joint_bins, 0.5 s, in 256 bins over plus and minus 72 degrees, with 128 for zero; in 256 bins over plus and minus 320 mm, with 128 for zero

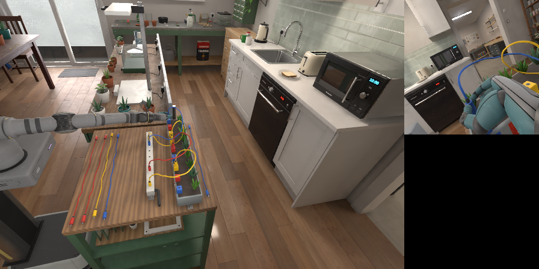R joints -7 92 54 30 20 -21 8, 784 261 924, 63 72 -29, 75 -66 -1, 3, tips 16 27 90, 15 48 92, 6 38 52. Torso joints 564. Base. Camera 696 -763 1595, 22 75 -63, 97 -24 6

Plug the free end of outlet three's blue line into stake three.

124 133 128 119 126 131 130 0 128 128 128 128 128 128 128 128 128 128 128 128 128
